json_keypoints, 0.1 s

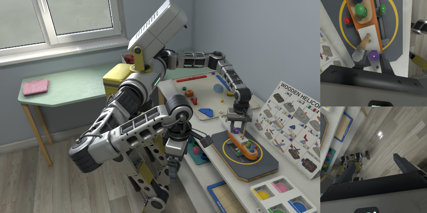R 331 -400 340, 0 0 -100, 0 -100 0, 110. L 487 105 107, 0 0 -100, -98 -20 0, 38. Base. Camera 476 -904 917, -30 77 -57, 94 34 -4
{"right": {"points": [330.8, -399.6, 459.8, 330.8, -334.6, 339.8, 330.7, -464.6, 339.7]}, "left": {"points": [487.0, 105.1, 227.5, 458.7, 99.4, 107.5, 515.2, 111.0, 107.5]}, "base": [0.0, 0.0, 0.000]}

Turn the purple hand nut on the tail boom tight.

{"right": {"points": [330.9, -399.6, 460.0, 330.9, -334.5, 340.0, 330.9, -464.5, 340.0]}, "left": {"points": [486.8, 105.0, 226.7, 464.2, 87.0, 106.8, 509.2, 123.1, 106.7]}, "base": [0.0, -0.1, 0.000]}
